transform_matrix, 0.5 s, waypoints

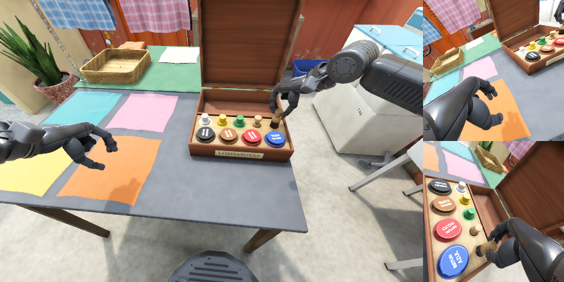R 586 -176 929, 0 0 -100, 77 64 0, 19, tips 14 28 124, 24 61 126, 6 63 125, -11 42 56, -22 42 51. L 357 302 942, 0 -27 -96, -100 1 -1, 38, tips 15 -20 125, 23 -73 125, 6 -73 125, -10 -40 66, -21 -39 59. Base. Head 5 42. Camera 142 8 1283, 64 6 -76, 9 -100 -1
right matrix: -0.642 0.766 0.004 0.586 0.766 0.642 0.000 -0.176 -0.003 0.003 -1.000 0.929; gripper: 0.019; thumb: 0.014 0.028 0.124; index: 0.024 0.061 0.126; middle: 0.006 0.063 0.125; ring: -0.011 0.042 0.056; little: -0.022 0.042 0.051
left matrix: -0.012 -1.000 0.004 0.357 -0.962 0.011 -0.273 0.302 0.273 -0.007 -0.962 0.942; gripper: 0.038; thumb: 0.015 -0.020 0.125; index: 0.023 -0.073 0.125; middle: 0.006 -0.073 0.125; ring: -0.010 -0.040 0.066; little: -0.021 -0.039 0.059
base: 0.000 0.000 0.000
head: 0.086 0.735

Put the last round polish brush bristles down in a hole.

right matrix: -0.643 0.766 0.004 0.585 0.766 0.643 -0.001 -0.178 -0.003 0.002 -1.000 0.928; gripper: 0.004; thumb: 0.014 0.041 0.121; index: 0.023 0.054 0.124; middle: 0.007 0.059 0.124; ring: -0.011 0.043 0.056
left matrix: -0.012 -1.000 0.003 0.356 -0.962 0.011 -0.273 0.302 0.273 -0.006 -0.962 0.942; gripper: 0.039; ring: -0.010 -0.041 0.066; little: -0.021 -0.040 0.059
